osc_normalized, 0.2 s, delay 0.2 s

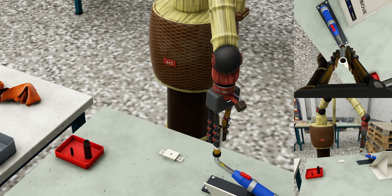R 601 433 220, 3 -2 -100, 92 -38 4, 25. Base. Camera 1687 933 1209, -67 -47 -58, -56 83 -3

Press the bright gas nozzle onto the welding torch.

[-0.002, 0.000, 0.001, 0.000, 0.000, 0.000, 1.00, 0.000, 0.000, 0.000]
